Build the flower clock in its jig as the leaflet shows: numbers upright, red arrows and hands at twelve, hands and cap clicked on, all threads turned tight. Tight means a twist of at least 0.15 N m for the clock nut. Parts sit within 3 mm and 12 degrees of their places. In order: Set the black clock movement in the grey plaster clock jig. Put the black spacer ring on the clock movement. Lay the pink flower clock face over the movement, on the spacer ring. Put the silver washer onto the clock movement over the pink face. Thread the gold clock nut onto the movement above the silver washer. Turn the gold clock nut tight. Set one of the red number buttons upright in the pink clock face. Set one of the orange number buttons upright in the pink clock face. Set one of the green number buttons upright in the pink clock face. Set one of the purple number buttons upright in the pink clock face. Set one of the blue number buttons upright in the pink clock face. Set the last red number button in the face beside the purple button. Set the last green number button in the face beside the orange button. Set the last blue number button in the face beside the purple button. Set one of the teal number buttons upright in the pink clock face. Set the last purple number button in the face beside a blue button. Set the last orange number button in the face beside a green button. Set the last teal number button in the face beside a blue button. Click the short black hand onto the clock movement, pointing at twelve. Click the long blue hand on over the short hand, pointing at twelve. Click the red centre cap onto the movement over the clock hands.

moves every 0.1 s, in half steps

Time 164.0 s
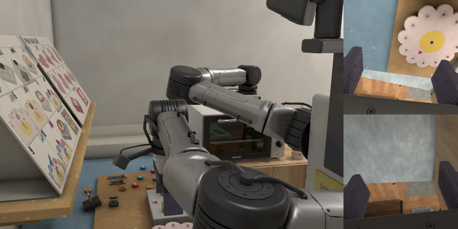C512 R571579569500600500482500598094e510534515 L498584419500600500482500598094e519551341

hold
E490492
E464471
E432445
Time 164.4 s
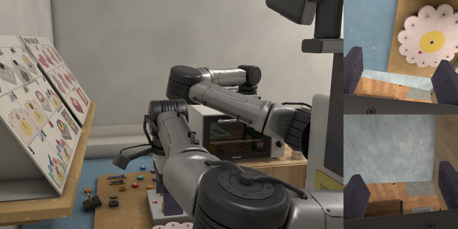C512 R571579569500600500482500598094e510534515 L498584419500600500482500598094e519551341

E406425
E399419
E412430
E444455
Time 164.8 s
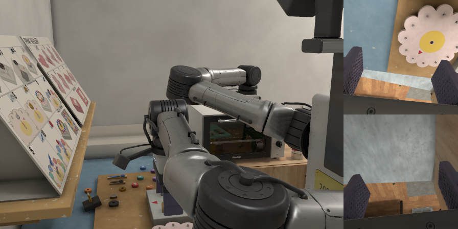C512 R571579569500600500482500598094e510534515 L498584419500600500482500598094e519551341

hold
hold
hold
hold
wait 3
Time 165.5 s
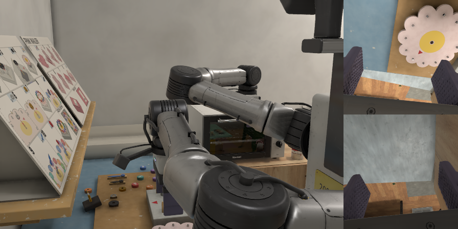C512 R571579569500600500482500598094e510534515 L498584419500600500482500598094e519551341

R500496500 L500496500
R500486500e500486500 L500486500e500486500
R500476500e500474500 L500476500e500474500
R500468500e500466500 L500468500e500466500
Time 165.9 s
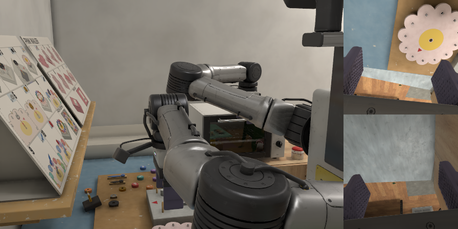C512 R571575569500600500482500598094e510531515 L498581419500600500482500598094e520548341

R500462500e500464500 L500462500e500464500
R500452500e500458500 L500452500e500458500
R500448500e501454498 L500448500e499452502
R498454499e500456500 L500454500e500456500
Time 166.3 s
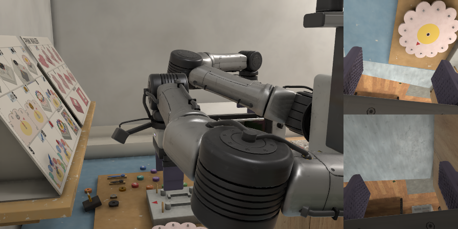C512 R571564569500600500482500598094e510522514 L498570419500600500482500598094e520538341

R500462500e500460500 L500462500e500460500
R500462500e500460500 L500462500e500460500
R500462500e500460500 L500462500e500462500
R500460500e500460500 L500460500e500460500
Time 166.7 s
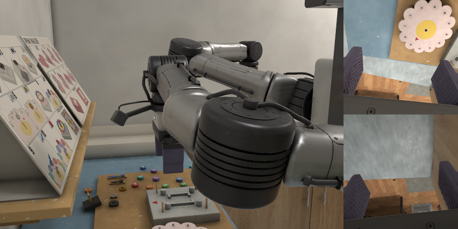C512 R571556569500600500482500598094e510513514 L498561419500600500482500598094e520530341

R500462500e500462500 L500462500e500462500
R500462500e500462500 L500462500e500462500
R500462500e500462500 L500464500e500462500
R500462500e500462500 L500464500e500462500
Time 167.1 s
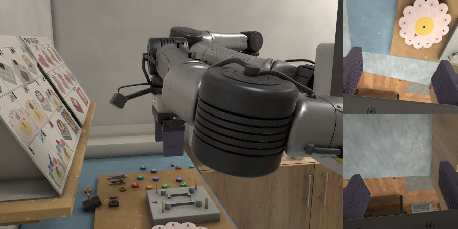C512 R571547569500600500482500598094e510505514 L499553419500600500482500598094e520521341

R500464500e500464500 L500464500e500464500
R500464500e500464500 L500462500e500464500
R500464500e500464500 L500462500e500464500
R500464500e500464500 L500464500e500464500
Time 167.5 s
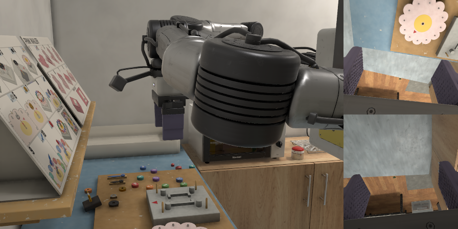C512 R571539569500600500482500598094e510497514 L498545419500600500482500598094e520513341

R500464500e500464500 L500466500e500464500
R500466500e500464500 L500466500e500464500
R500464500e500464500 L500462500e500464500
R500464500e500464500 L500464500e500464500
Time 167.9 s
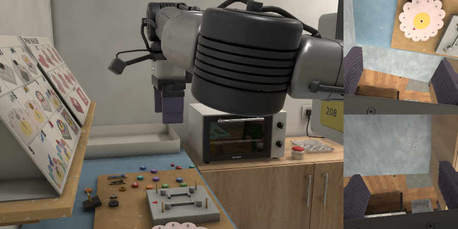C512 R571531569500600500482500598094e510489514 L499537419500600500482500598094e520505341

R500464500e500464500 L500466500e500464500
R500464500e500464500 L500464500e500464500
R500464500e500464500 L500462500e500464500
R500464500e500464500 L500464500e500464500
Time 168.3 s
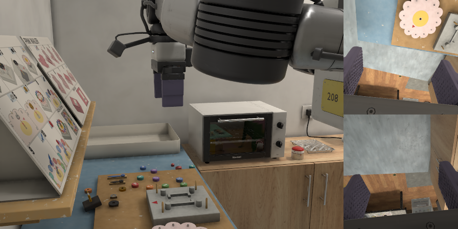C512 R571524569500600500482500598094e510481514 L499529419500600500482500598094e520497341

R500464500e500464500 L500466500e500466500
R500468500e500466500 L500468500e500466500
R500472500e499468502 L500472500e500470500
R500480500e499474502 L500480500e498476499
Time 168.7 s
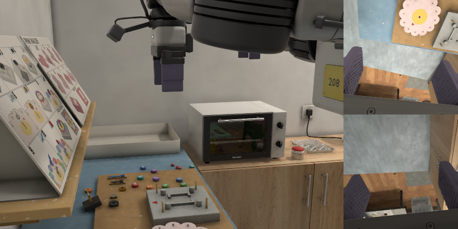C512 R571517569500600500482500598094e510473514 L499522419500600500482500598094e520490341

Re499486502 Le500486500
L500498500
hold
hold
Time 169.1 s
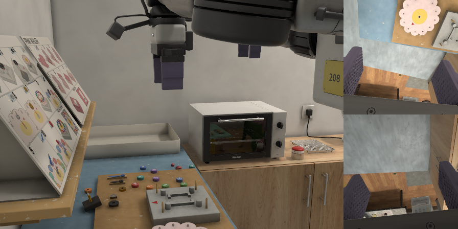C512 R571517569500600500482500598094e510472515 L498522419500600500482500598094e519488341

hold
hold
B500498499
B500493497
B500485494
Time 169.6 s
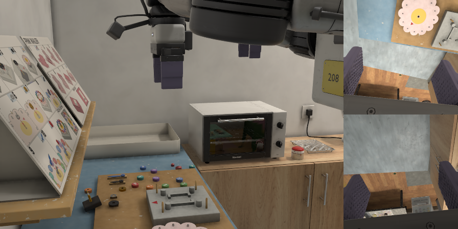C512 R571517570500600500482500598094e510472516 L498522421500600500482500598094e519488343

B500478491
B500471488
B500465485
B501459483
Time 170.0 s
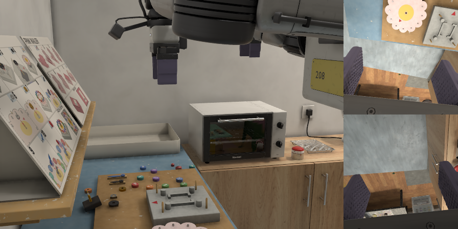C512 R575517586500600500486500599094e511472531 L496522440500600500486500599094e514488358

B502453481
B502448479
B503443476
B505439474
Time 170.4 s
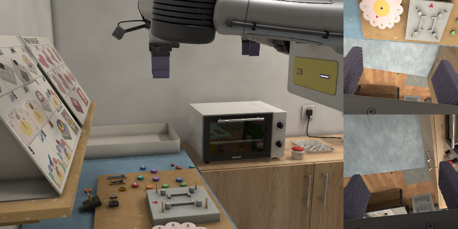C512 R582517611500600500493500600094e514472559 L493522470500600500493500600094e506488386

B506436473
B508434473
B510431472
B511430471
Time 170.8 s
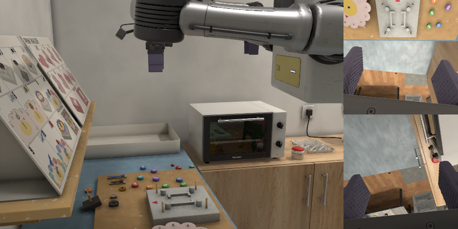C512 R588517637500600500501500600094e518472595 L489522504500600500500500600094e496488423

B513430470
B514429470
B516430471
B518433472
